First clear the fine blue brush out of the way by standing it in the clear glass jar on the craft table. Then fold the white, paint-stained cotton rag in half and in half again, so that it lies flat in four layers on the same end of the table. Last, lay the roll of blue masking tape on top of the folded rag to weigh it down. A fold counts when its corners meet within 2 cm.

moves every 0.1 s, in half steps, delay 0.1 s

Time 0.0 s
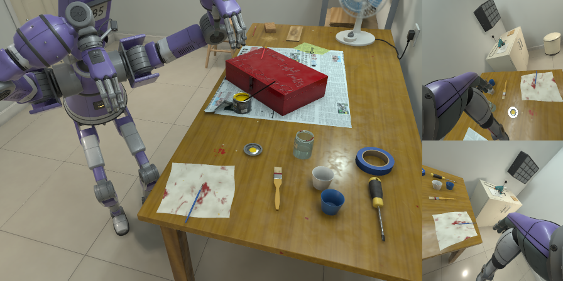C539 R428616442500600500546500411096t515488623i521606624m504606625r487607622e354593430 L509595486500600500454500589096t515512623i521394624m504394625r487393622e500609547

hold
Lm500502500
Li498500500m500519499r500511501
Li496500500m500544485r500542494
Li495500500m502554462r502563467
Lm502539457r503549448
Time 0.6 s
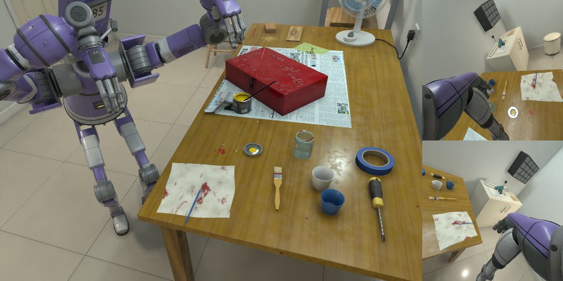C539 R428616442500600500546500411096t515488623i521606624m504606625r487607622e354593430 L509595486500600500454500589080t515512623i517394624m504441607r488440612e500609547

Li498500500m502516471r502521458
Lr501502478
Lm500501494
Li500501500m500500495r500499496
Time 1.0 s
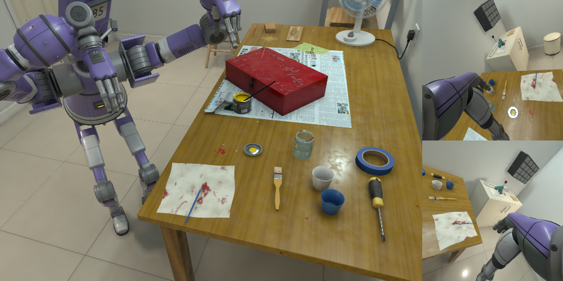C539 R428616442500600500546500411096t515488623i521606624m504606625r487607622e354593430 L509595486500600500454500589072t515512623i515395624m506457578r490460567e500609547

L498512486500498503500t500494502i500506502
L496532462500492510500t500489501i500511501
L494552438501488516500t500489501i500515498
L492562424500486520500t500490499i500511495
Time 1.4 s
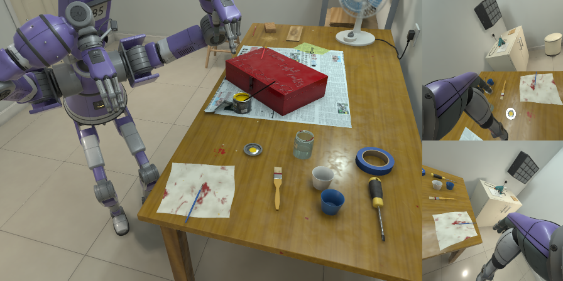C539 R428616442500600500546500411096t515488623i521606624m504606625r487607622e354593430 L508601479494600500450497587055t515502625i515408625m506457574r490460566e500611545

L490568417499484522500t500491495i500510488
L491570416499484522500t500489489i501511485
L492572414499484522500t500489484i501511489
L492574411499482522500t501490487i501510495e503516462
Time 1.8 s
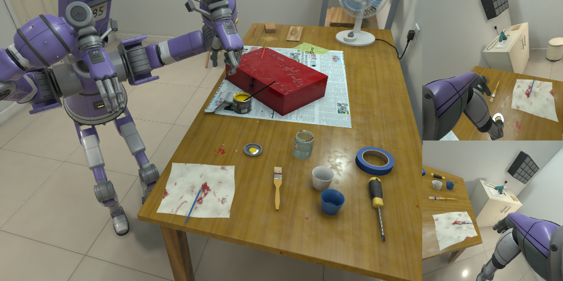C539 R428616442500600500546500411096t515488623i521606624m504606625r487607622e354593430 L505615462479598499442488580033t516488614i516423609m506457574r490460566e502615538

L492572414499482522500t501489493i501509499e502514461
L489572414499482522500t501490497i501511499e500516460
L485572414500482517500t501489499i501506499
L480574413503482510500i501505500
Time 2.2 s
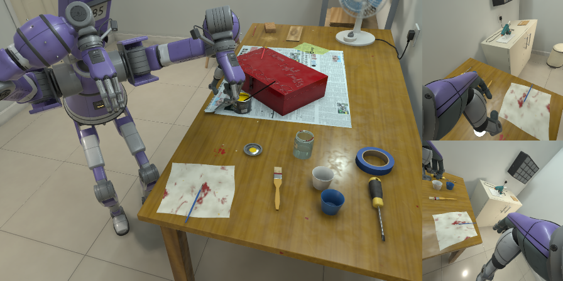C539 R428616442500600500546500411096t515488623i521606624m504606625r487607622e354593430 L503630444465593495434479572014t517475606i518435608m506457574r490460566e502618529

L471566416507480498500t500495500
L458564419511478486500t500501500i500502499
L450562420514476478500t500496498i501509496m500500498r500500498
L449560422516476475500t501499500i500501500m500500501r500500501
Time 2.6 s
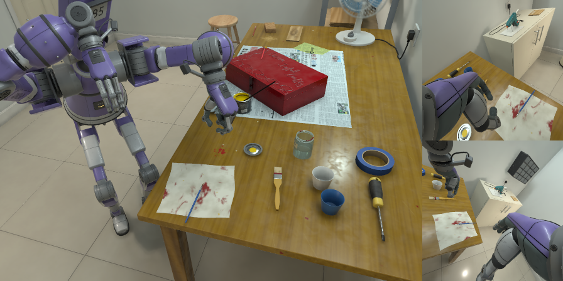C539 R428616442500600500546500411096t515488623i521606624m504606625r487607622e354593430 L495644427472596498423479560007t517470606i518440606m506457573r490460565e498620513

L449558422516476472500t500497499i500503500m500499500r500500501
L449558422516476472500t500500501i499496502m500499501e438492393
L450558423516478472500e425494394
L449560422518478473500m500500501
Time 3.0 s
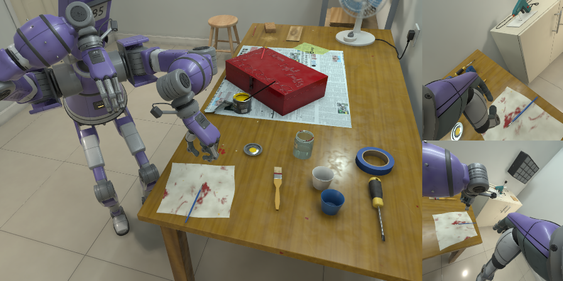C539 R428615442500600500546500411096t515488623i521606624m504606625r487607622e354593430 L486656411490599506411488544006t517468606i518439608m506456574r490460566e486618492

L451568428516478475500
L458578436514482478500
L472584457509488484500
L487584478504494491500
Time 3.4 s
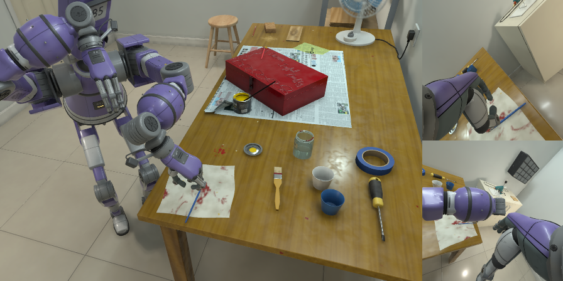C539 R428616442500600500546500411096t515488623i521606624m504606625r487607622e354593430 L477671399504599516405499531006t517468606i518438608m506456574r490460566e466625473

L498574493
L500558497
L500538500
L500516500
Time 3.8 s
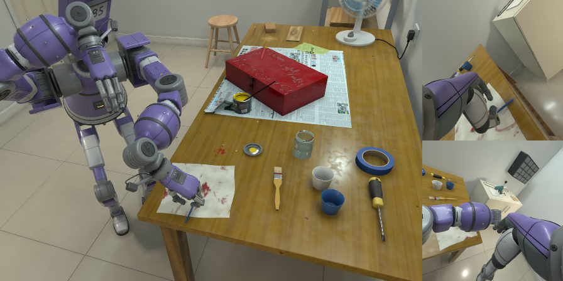C539 R428616442500600500546500411096t515488623i521606624m504606625r487607622e354593430 L477684398505598517405500530006t517468606i518438608m506456574r490460566e464632472

hold
L500500500
hold
L500508500
L500522500e500504500
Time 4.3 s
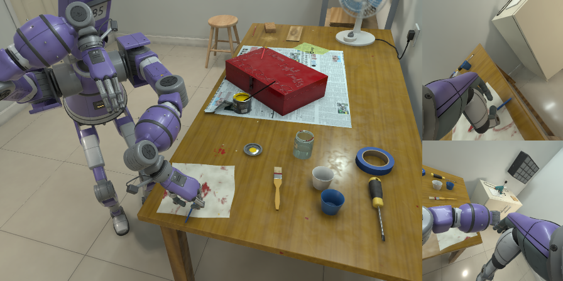C539 R428616442500600500546500411096t515488623i521606624m504606625r487607622e354593430 L477685398505598517405500530006t517468606i518438608m506456574r490460566e464633472

L502532501
L500536500
L500530500
L500526500
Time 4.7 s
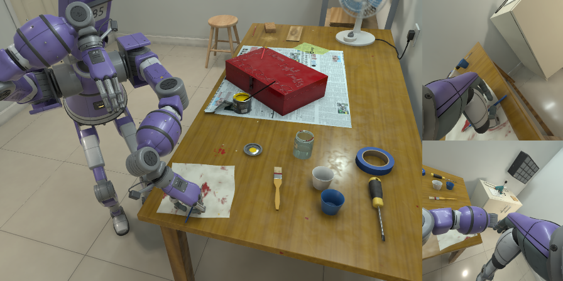C539 R428616442500600500546500411096t515488623i521606624m504606625r487607622e354593430 L477692398505598517405500530006t517468606i518438608m506456574r490460566e464635472

L500516500
hold
hold
L500508500
L500504500t500495500i500504501
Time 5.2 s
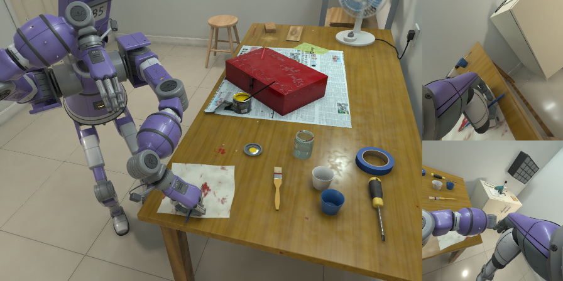C539 R428616442500600500546500411096t515488623i521606624m504606625r487607622e354593430 L477692398506599516405501530006t517468606i518438607m506456574r490460566e464636472

L500498500
Li500504501
Li500505500
Li501505500
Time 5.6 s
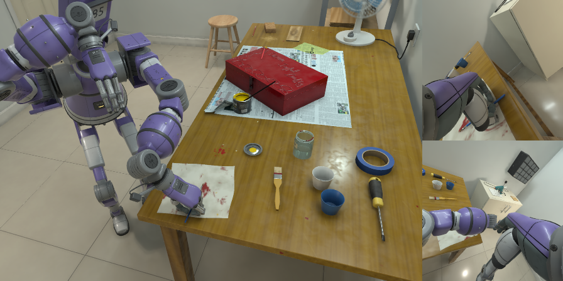C539 R428616442500600500546500411096t515488623i521606624m504606625r487607622e354593430 L477692398505598517405500530000t517463606i518443608m506456574r490460566e464636472

Lt500499500i501505500
Lt500498501i501505500
Lt500497500i500505499
L498500499t500498499i500502499
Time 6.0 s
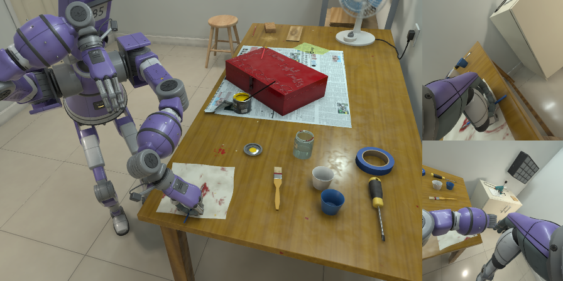C539 R428616442500600500546500411096t515488623i521606624m504606625r487607622e354593430 L477692398505598517405500530000t517463607i519448609m506456574r490460566e464636472

L498494499t501495497i501505497m500500497r500500497
L500486500
L500476500m500500497r500500497
L500468500m500500497r500500497
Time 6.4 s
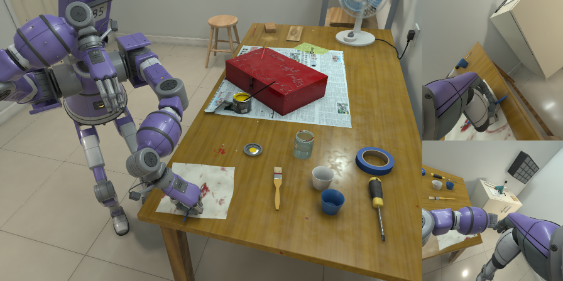C539 R428616442500600500546500411096t515488623i521606624m504606625r487607622e354593430 L477689398505598517405500530000t517463607i519448608m506456571r490460563e464635472

L500458500
L502454501m500500497r500500497
L502466501
Lm500500497r500499498
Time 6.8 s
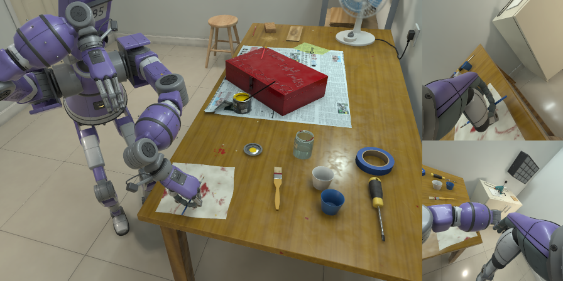C539 R428616442500600500546500411096t515488623i521606624m504606625r487607622e354593430 L477681398505598517405500530000t517463607i519448608m506456568r490459560e465631472

hold
hold
L523484512490496500500m500499498r500499499e533484522
L546468525478490499500
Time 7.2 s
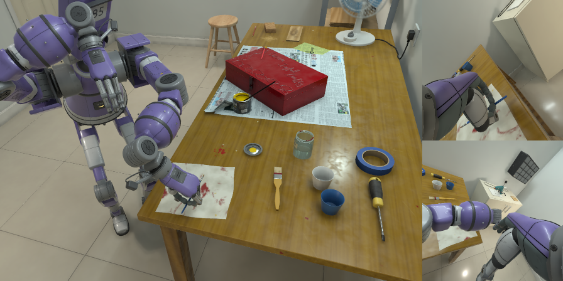C539 R428616442500600500546500411096t515488623i521606624m504606625r487607622e354593430 L479680398505599515404501530000t517463607i519448608m506456565r490458558e467630473

L570454537471486498500
L573450542470486500500
L578444543466486499500
L574448541467486498500e566484579
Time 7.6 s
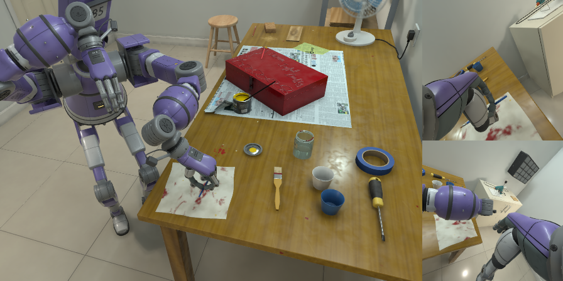C539 R428616442500600500546500411096t515488623i521606624m504606625r487607622e354593430 L493670405506600493402507519000t517463607i519448608m506455564r490458558e484626488

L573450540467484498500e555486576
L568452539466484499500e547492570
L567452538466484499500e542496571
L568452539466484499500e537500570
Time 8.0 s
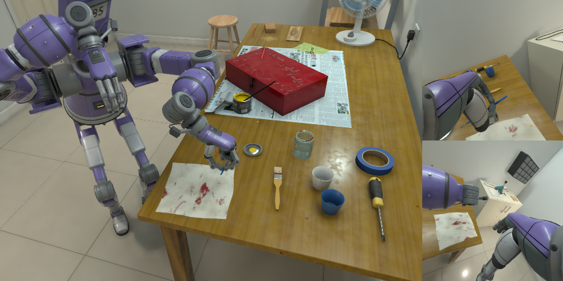C539 R428616442500600500546500411096t515488623i521606624m504606625r487607622e354593430 L508660413509595469401511506000t517463607i519448608m506455564r490458558e494624503

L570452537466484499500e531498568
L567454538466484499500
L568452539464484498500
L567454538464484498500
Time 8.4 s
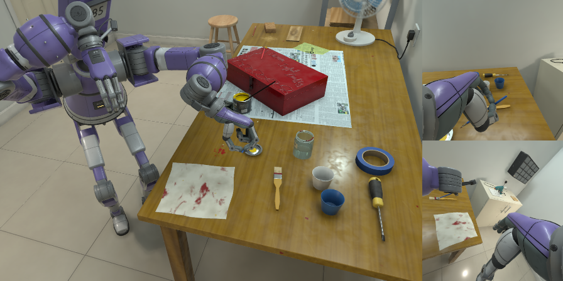C539 R428616442500600500546500411096t515488623i521606624m504606625r487607622e354593430 L522649420514584448401512492000t517463607i519448608m506455564r490458558e500624517

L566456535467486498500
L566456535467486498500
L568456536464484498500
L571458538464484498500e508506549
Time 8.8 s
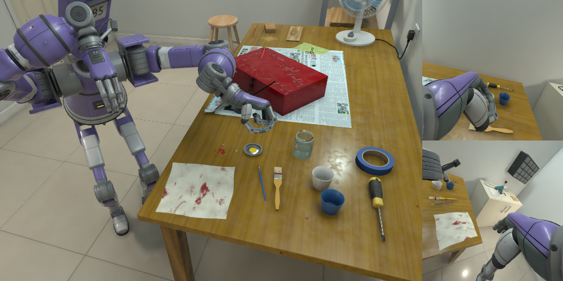C539 R428616442500600500546500411096t515488623i521606624m504606625r487607622e354593430 L536639426522569431403509479000t518461606i520450607m506455564r490458558e503626527

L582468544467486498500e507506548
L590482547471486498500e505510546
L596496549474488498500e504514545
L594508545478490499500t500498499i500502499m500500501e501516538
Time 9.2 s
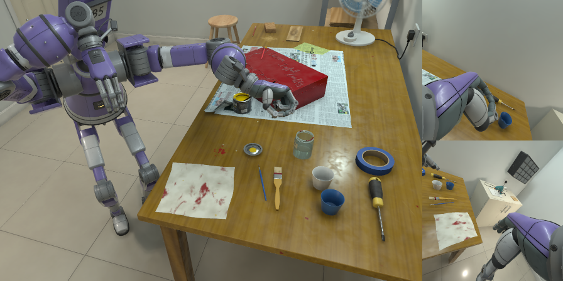C539 R428616442500600500546500411096t515488623i521606624m504606625r487607622e354593430 L554634435530553420405504468000t518461606i520450607m506455564r490458558e504628537

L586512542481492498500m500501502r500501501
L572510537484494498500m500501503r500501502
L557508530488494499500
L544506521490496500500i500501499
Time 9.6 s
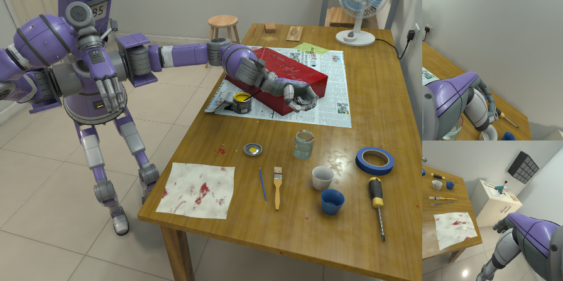C539 R428616442500600500546500411096t515488623i521606624m504606625r487607622e354593430 L570636443534543416407501463000t517461606i519450607m506456567r490459559e504631542

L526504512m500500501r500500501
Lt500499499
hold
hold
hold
